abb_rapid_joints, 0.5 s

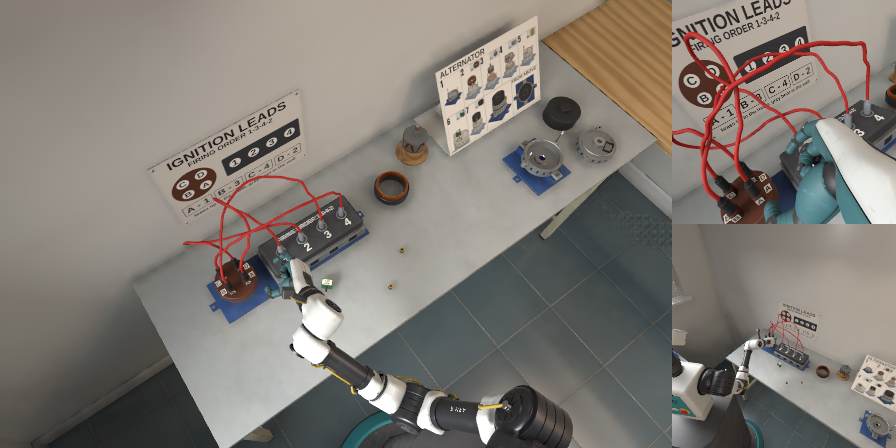R joints 23 -6 95 -33 -62 93, 624 -255 222, 77 23 -60, 28 -96 -1, 40, tips 15 10 115, 15 86 118, 6 44 74, -10 40 66, -21 39 60. Torso joints 450. Base. Camera 280 16 1374, 21 -37 -90, -87 -48 -1
MoveAbsJ [23.0,-6.2,94.6,-32.5,-61.9,92.5], vmax, fine, tool0;
g_MoveTo 40.2;
Set_thumb [15.2,9.6,115.3];
Set_index [14.6,86.0,118.5];
Set_middle [6.4,43.7,73.8];
Set_ring [-9.8,40.3,66.0];
Set_little [-21.1,39.4,59.5];
Set_torso [450.0];
Set_base [0.0,0.0,0.0];

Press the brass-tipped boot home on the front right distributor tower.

MoveAbsJ [7.9,5.4,114.5,-22.8,-67.6,94.4], vmax, fine, tool0;
g_MoveTo 49.8;
Set_thumb [15.7,2.4,124.6];
Set_index [14.8,91.0,125.6];
Set_middle [6.4,44.0,73.8];
Set_ring [-9.9,40.2,65.5];
Set_little [-20.8,39.4,59.6];
